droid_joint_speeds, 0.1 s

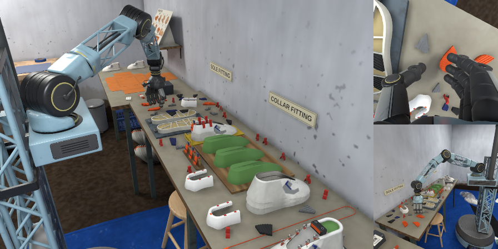R joints -33 66 26 66 -29 54 -40, 644 611 59, -1 -1 -100, -22 98 0, 47, tips 0 -36 176, 30 34 178, 0 34 178, -30 34 178. Torso joints 625. Base. Camera 67 -983 717, 39 81 -44, 89 -45 -3

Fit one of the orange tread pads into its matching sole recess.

[-0.18, 0.12, -0.11, -0.27, 0.15, 0.11, 0.57, 0.69, 0.000, 0.000, 0.000, 0.000, 0.000, 0.000, 0.000, 0.000, 0.000, 0.000, 0.000, 0.000, -0.001, 0.000, 0.000, 0.00]
